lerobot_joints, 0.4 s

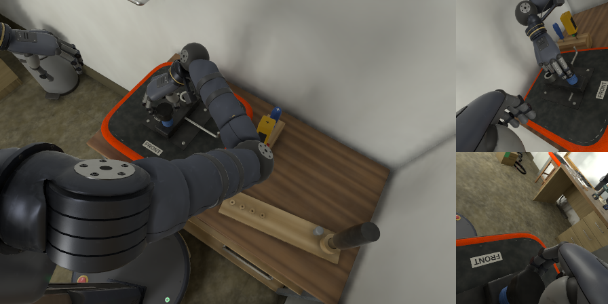R joints 40 34 -52 88 85 -80 -71, 465 -119 176, 0 -1 -100, -31 95 0, 47, tips 13 15 124, 24 78 125, 6 77 125, -10 40 64, -21 39 58. L joints 21 39 -23 125 60 -77 -11, 441 131 299, 6 -9 -99, -54 84 -10, 61, tips 15 -9 125, 21 -85 126, 4 -85 125, -12 -86 122, -27 -88 109. Torso joints 839. Base. Camera 22 -361 902, 43 3 -90, 19 -98 6
{"right_j1.pos": 40.0, "right_j2.pos": 34.1, "right_j3.pos": -51.7, "right_j4.pos": 88.1, "right_j5.pos": 85.0, "right_j6.pos": -79.5, "right_j7.pos": -71.4, "right_grip.pos": 49, "right_thumb_x.pos": 13.1, "right_thumb_y.pos": 15.1, "right_thumb_z.pos": 124.3, "right_index_x.pos": 23.7, "right_index_y.pos": 77.6, "right_index_z.pos": 125.3, "right_middle_x.pos": 6.3, "right_middle_y.pos": 76.7, "right_middle_z.pos": 125.2, "right_ring_x.pos": -9.6, "right_ring_y.pos": 40.5, "right_ring_z.pos": 64.1, "right_little_x.pos": -21.1, "right_little_y.pos": 39.0, "right_little_z.pos": 58.0, "left_j1.pos": 20.5, "left_j2.pos": 39.2, "left_j3.pos": -23.3, "left_j4.pos": 125.2, "left_j5.pos": 60.1, "left_j6.pos": -77.2, "left_j7.pos": -11.2, "left_grip.pos": 64, "left_thumb_x.pos": 14.6, "left_thumb_y.pos": -8.9, "left_thumb_z.pos": 124.7, "left_index_x.pos": 21.0, "left_index_y.pos": -85.0, "left_index_z.pos": 125.7, "left_middle_x.pos": 4.1, "left_middle_y.pos": -85.2, "left_middle_z.pos": 125.3, "left_ring_x.pos": -12.4, "left_ring_y.pos": -86.0, "left_ring_z.pos": 121.6, "left_little_x.pos": -27.2, "left_little_y.pos": -87.7, "left_little_z.pos": 109.4, "t1.pos": 839.1, "forward.pos": 0.0, "left.pos": 0.0, "turn_left.pos": 0.0}

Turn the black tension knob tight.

{"right_j1.pos": 23.8, "right_j2.pos": 39.2, "right_j3.pos": -42.7, "right_j4.pos": 108.6, "right_j5.pos": 53.2, "right_j6.pos": -61.8, "right_j7.pos": -14.5, "right_grip.pos": 33, "right_thumb_x.pos": 17.1, "right_thumb_y.pos": 34.1, "right_thumb_z.pos": 121.3, "right_index_x.pos": 22.6, "right_index_y.pos": 68.6, "right_index_z.pos": 124.3, "right_middle_x.pos": 6.3, "right_middle_y.pos": 67.7, "right_middle_z.pos": 123.2, "right_ring_x.pos": -9.6, "right_ring_y.pos": 40.5, "right_ring_z.pos": 61.1, "right_little_x.pos": -20.1, "right_little_y.pos": 39.0, "right_little_z.pos": 55.0, "left_j1.pos": 20.5, "left_j2.pos": 39.3, "left_j3.pos": -23.2, "left_j4.pos": 125.4, "left_j5.pos": 60.1, "left_j6.pos": -77.2, "left_j7.pos": -11.1, "left_grip.pos": 64, "left_thumb_x.pos": 14.7, "left_thumb_y.pos": -8.6, "left_thumb_z.pos": 124.7, "left_index_x.pos": 20.9, "left_index_y.pos": -85.7, "left_index_z.pos": 125.7, "left_middle_x.pos": 4.1, "left_middle_y.pos": -85.1, "left_middle_z.pos": 125.3, "left_ring_x.pos": -12.4, "left_ring_y.pos": -85.8, "left_ring_z.pos": 121.6, "left_little_x.pos": -27.2, "left_little_y.pos": -87.6, "left_little_z.pos": 109.4, "t1.pos": 838.7, "forward.pos": 0.0, "left.pos": 0.0, "turn_left.pos": 0.0}
